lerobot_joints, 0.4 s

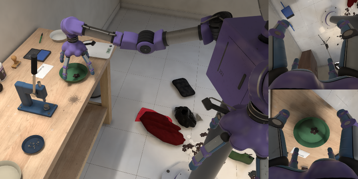R joints 58 24 43 58 -128 -22, 723 -537 73, 0 0 -100, 64 77 0, 195, tips 0 -109 179, 109 0 180, 0 109 180, -110 0 179. L joints 24 140 127 -68 103 -99, 329 363 435, 0 0 -100, 0 -100 0, 195, tips 0 110 179, 110 0 179, 0 -110 179, -110 0 179. Camera 681 626 1007, -19 -69 -70, -97 22 4
{"right_j1.pos": 58.1, "right_j2.pos": 23.8, "right_j3.pos": 42.6, "right_j4.pos": 58.4, "right_j5.pos": -128.3, "right_j6.pos": -21.8, "right_grip.pos": 100, "right_thumb_x.pos": 0.0, "right_thumb_y.pos": -109.1, "right_thumb_z.pos": 178.8, "right_index_x.pos": 109.5, "right_index_y.pos": 0.1, "right_index_z.pos": 179.6, "right_middle_x.pos": 0.1, "right_middle_y.pos": 109.4, "right_middle_z.pos": 179.5, "right_ring_x.pos": -109.9, "right_ring_y.pos": -0.2, "right_ring_z.pos": 178.8, "left_j1.pos": 24.2, "left_j2.pos": 139.6, "left_j3.pos": 126.6, "left_j4.pos": -68.5, "left_j5.pos": 102.8, "left_j6.pos": -99.2, "left_grip.pos": 100, "left_thumb_x.pos": 0.0, "left_thumb_y.pos": 109.8, "left_thumb_z.pos": 178.8, "left_index_x.pos": 109.9, "left_index_y.pos": 0.0, "left_index_z.pos": 178.8, "left_middle_x.pos": 0.0, "left_middle_y.pos": -109.9, "left_middle_z.pos": 178.8, "left_ring_x.pos": -109.9, "left_ring_y.pos": 0.0, "left_ring_z.pos": 178.8}

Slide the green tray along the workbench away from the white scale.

{"right_j1.pos": 57.3, "right_j2.pos": 24.4, "right_j3.pos": 44.1, "right_j4.pos": 60.3, "right_j5.pos": -129.4, "right_j6.pos": -20.0, "right_grip.pos": 95, "right_thumb_x.pos": 0.0, "right_thumb_y.pos": -96.7, "right_thumb_z.pos": 178.6, "right_index_x.pos": 97.7, "right_index_y.pos": 0.1, "right_index_z.pos": 178.4, "right_middle_x.pos": 0.1, "right_middle_y.pos": 98.1, "right_middle_z.pos": 178.9, "right_ring_x.pos": -97.3, "right_ring_y.pos": -0.2, "right_ring_z.pos": 178.9, "left_j1.pos": 24.2, "left_j2.pos": 139.6, "left_j3.pos": 126.6, "left_j4.pos": -68.4, "left_j5.pos": 102.7, "left_j6.pos": -99.2, "left_grip.pos": 100, "left_thumb_x.pos": 0.0, "left_thumb_y.pos": 109.8, "left_thumb_z.pos": 178.8, "left_index_x.pos": 109.9, "left_index_y.pos": 0.0, "left_index_z.pos": 178.8, "left_middle_x.pos": 0.0, "left_middle_y.pos": -109.9, "left_middle_z.pos": 178.8, "left_ring_x.pos": -109.9, "left_ring_y.pos": 0.0, "left_ring_z.pos": 178.8}
